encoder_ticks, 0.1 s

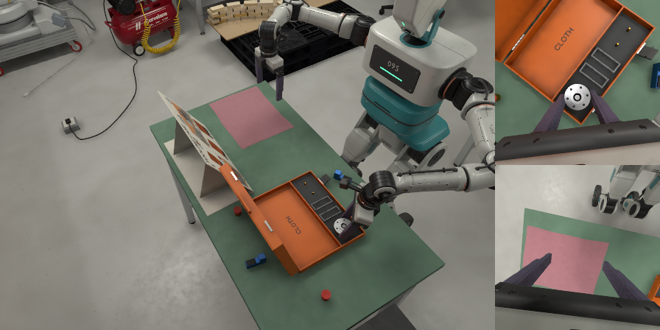R joints 99 65 -85 104 -83 102 -140, 433 -341 149, 0 0 -100, 0 100 0, 128. L joints 92 51 -97 85 95 -72 -15, 559 276 40, 16 -18 -97, -74 -67 0, 62. Torso joints 290. Base. Camera 1099 630 1087, -31 -56 -77, -84 54 -5
3178,2789,1085,3234,1108,3213,456,128,3091,2631,948,3017,3130,1234,1879,62,290,0,0,2048

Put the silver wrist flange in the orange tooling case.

3178,2789,1085,3234,1108,3213,456,128,3087,2630,948,3018,3127,1238,1880,52,290,0,0,2048
